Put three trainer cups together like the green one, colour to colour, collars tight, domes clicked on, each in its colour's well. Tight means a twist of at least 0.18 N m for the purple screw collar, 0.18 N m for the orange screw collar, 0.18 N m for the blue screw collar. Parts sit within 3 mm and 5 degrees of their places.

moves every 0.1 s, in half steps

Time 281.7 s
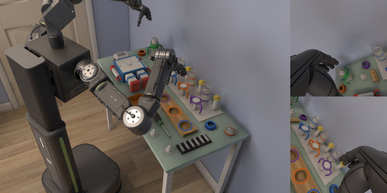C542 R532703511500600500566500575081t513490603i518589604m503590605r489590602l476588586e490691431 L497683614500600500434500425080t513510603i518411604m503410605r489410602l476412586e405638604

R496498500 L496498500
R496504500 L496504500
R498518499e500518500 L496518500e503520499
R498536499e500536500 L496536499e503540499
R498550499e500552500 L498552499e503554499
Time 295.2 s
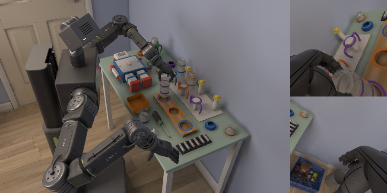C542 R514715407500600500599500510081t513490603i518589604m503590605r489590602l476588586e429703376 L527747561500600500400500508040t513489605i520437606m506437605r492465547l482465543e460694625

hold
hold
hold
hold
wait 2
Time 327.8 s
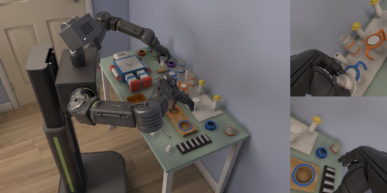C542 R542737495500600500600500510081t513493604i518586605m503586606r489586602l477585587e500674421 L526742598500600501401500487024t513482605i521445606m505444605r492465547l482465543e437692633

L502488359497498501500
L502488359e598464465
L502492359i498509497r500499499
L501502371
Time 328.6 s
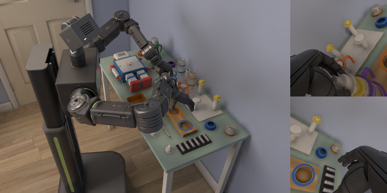C542 R542737495500600500600500510081t513493604i518586605m503586606r489586602l477585587e500674421 L527743561500600500401500486024t513482605i520445606m505444605r492464547l482465543e464686622

hold
hold
Lt501486497
L498500499
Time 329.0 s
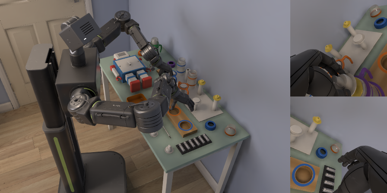C542 R542736495500600500600500510081t513493604i518586605m503586606r489586602l477585587e500674421 L527743560500600500401500486024t513482605i520445606m505444605r492464547l482465543e465686622

L498510499
L498520499
L498524499
L500522500
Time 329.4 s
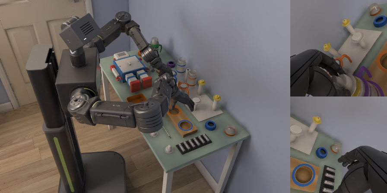C542 R542736495500600500600500510081t513493604i518586605m503586606r489586602l477585587e500674421 L527747560499600500401499486024t512482605i520445606m505444605r492464547l482465543e465687622

L498520499
L498516499
L498514499
L498510499
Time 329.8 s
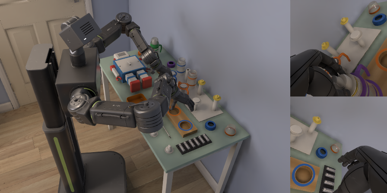C542 R542736495500600500600500510081t513493604i518586605m503586606r489586602l477585587e500674421 L527749560500600500401500487024t512482605i520445606m505444605r492464547l482465543e466689621

hold
hold
hold
hold
L498500499t500493499i500505499m500503499
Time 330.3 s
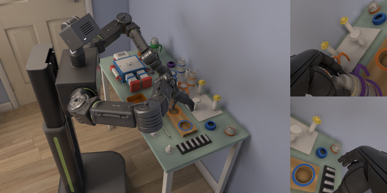C542 R542736495500600500600500510081t513493604i518586605m503586606r489586602l477585587e500674421 L527750560500600500401500487024t512482605i520445606m505444605r492464547l482465543e466689621

L498502499t501500500i500501500m500501500
Lt500501500i500499500m500499500
L498498499t500501500i499498500m500498500
Lt500501500i499497500m500497500e504492495
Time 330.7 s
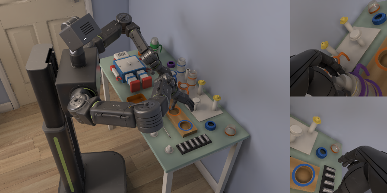C542 R542736495500600500600500510081t513493604i518586605m503586606r489586602l477585587e500674421 L527750560500600500401500486028t512484605i520443606m505443605r492464547l482465543e466689621

L498490499t500502500i500497500m500497500
L497464501501498498500t500507500i500489499m500492500r500500502l500502502
L497434503t500505500i500491499r500501503l500501502
L494418521500496500500t500502500m500494500r500502506l501502505
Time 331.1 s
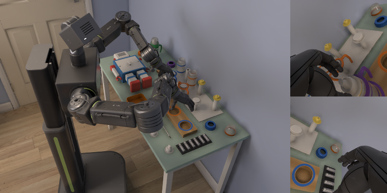C542 R542737495500600500600500510081t513493604i518586605m503586606r489586602l477585587e500674421 L527744561500600500401500486042t512489605i520434605m505435605r492465549l482466545e465686622

L491422546500496500500i500499500m500498500r500501503l500500503
L485446580500494500500t501504500i500495500m500494500l500500502
L480476610500494500500t501510500i500490500m500489500r500500502l500500501
L477504629500492500500t500515500i500485500m500485500l500500501e395526547
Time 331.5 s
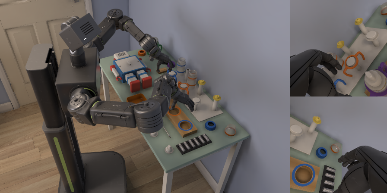C542 R542737495500600500600500510081t513493604i518586605m503586606r489586602l477585587e500674421 L525736574500600500402500483056t513495605i520426605m505426605r492466553l482467548e454686627

L479526636500492500500l500500501
L483536635500492500500m500494500r500500502l500500501
L489544636502492501500l501501502
L498546637502492501500
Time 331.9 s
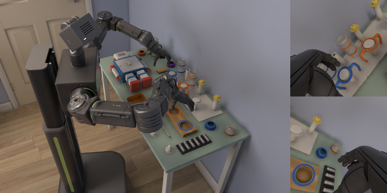C542 R542736495500600500600500510081t513493604i518586605m503586606r489586602l477585587e500674421 L523742597500600499402500478074t512504605i520417605m505418605r492466555l482467550e438692633

L508546637503492499500
L520548635503492499500
L530546630503492499500
L542546626500492500500
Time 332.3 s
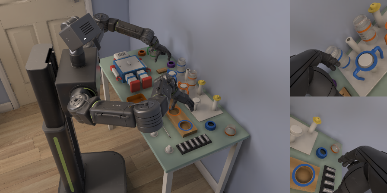C542 R542736495500600500600500510081t513493604i518586605m503586606r489586602l477585587e500674421 L526750619500600500403500474074t512504605i520417605m505418605r492466555l482468550e431695634

L552546624501490498500
L563548619501490498500e561492487
L566550616503490499500
L568556611503492499500
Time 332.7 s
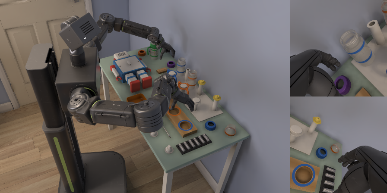C542 R542736495500600500600500510081t513493604i518586605m503586606r489586602l477585587e500674421 L536759639499600499405499469074t512504605i520417605m505418605r492466555l482468550e439695633

R499500497 L567562604503492499500
L555572584503492497500
L540574561503492497500
L523556535
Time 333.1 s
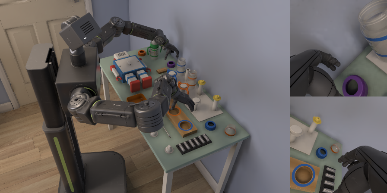C542 R542737495500600500600500510081t513493604i518586605m503586606r489586602l477585587e500674421 L544770653499600500406499466074t512504605i520417605m505418605r492466555l482468550e453699629

L512532513
hold
hold
hold
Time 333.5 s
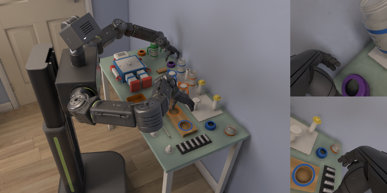C542 R542737495500600500600500510081t513493604i518586605m503586606r489586602l477585587e500674421 L545773654500600500406500465074t512504605i520417605m505418605r492466555l482468550e456701627

hold
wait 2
L498496495
hold
hold
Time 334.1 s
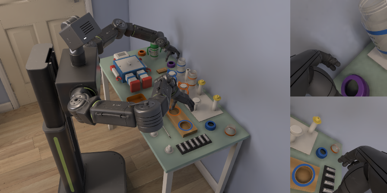C542 R542737495500600500600500510081t513493604i518586605m503586606r489586602l477585587e500674421 L545773654500600500406500465074t512504605i520417605m505418605r492466555l482468550e456701627

hold
L496512499
L496526499
L496538499
L497540497t500498500i500503500m500503500
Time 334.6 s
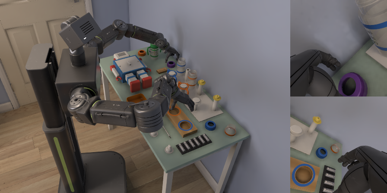C542 R542737495500600500600500510081t513493604i518586605m503586606r489586602l477585587e500674421 L545777654500600500406500465074t512504605i520417605m505418605r492466555l482468550e457703627

L497536497t500496500i500505500m500505500
L497530497i500505500
L497522497t500497500i500505500m500505500
L499514497t500497500i500505500m500505500
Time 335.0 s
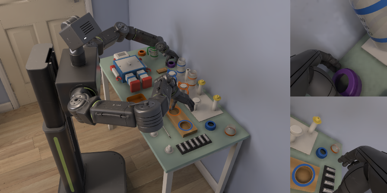C542 R542737495500600500600500510081t513493604i518586605m503586606r489586602l477585587e500674421 L545782654500600500406500465064t512500605i520423605m505423605r492466555l482468550e459706626

Lt500497500i500505500m500505500
Lt500497500i500505500m500505500
Lt500497500i500505500m500505500
Lt500502500i500505500m500505500
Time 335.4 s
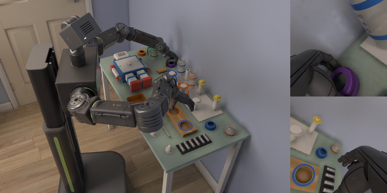C542 R542737495500600500600500510081t513493604i518586605m503586606r489586602l477585587e500674421 L545784654500600500406500465056t512498605i520429605m505429605r492466555l482468550e459707625

Lt500499500i500501500m500501500
Lt501492500i500501500m500501499r500500499l500500499
R503502508506496500500 L497478497500504500500t501486500i500502500m500502499r500500497l500500498e499484502
R513508522516490502500 L498442495500508500500t501487500i499505500m500505499l501500498
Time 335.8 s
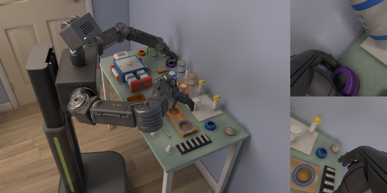C542 R543737496500600501599500510081t513493604i518586605m503586606r489586602l477585587e500674421 L545783654500600500406500465055t513496605i520429605m505429605r492466554l482467549e459706625

R521516539526484504500 L495406490500514500500t500488500i499508500m500507499l501500498
R527522552535478505500 L493380480500518500500m500508499r500500498l501500498
R530524561538476507500 L491370468500522500500m500507499r500500498l500500498
R530526566542474508500 L488368454500522500500r500500498l500500498
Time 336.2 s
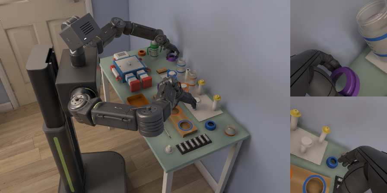C542 R546740504496598517598501521081t513493604i518586605m503586606r489586602l477585587e502681421 L545766651500600500404500474054t513496605i520430606m505430605r492466551l483467547e453699629

R529528567541474510500 L486374438500524500500
R525530568543474511500 L481382422500524500500r499500498l500500498
R520530570542474512500e519550529 L478394408499524502500
R514530572542474514500e518554535 L475406394499524502500
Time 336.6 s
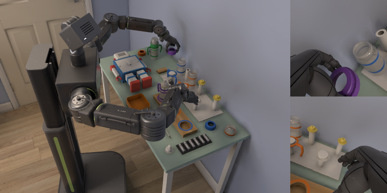C542 R550745516485592537593501536081t513493604i518586605m503586606r489586602l477585587e504689424 L542747640501600501401501487054t513496605i520430606m505430605r492466549l482467545e445693632

R510530573541474516500 L475420385499524502500i500506499r500499499l500499499e474478505
R501532574541476516500 L474432376500524500500e481482503
R493530572540476518500 L472444371497524501500e491478501
R481532570539476520500 L471452366497524501500
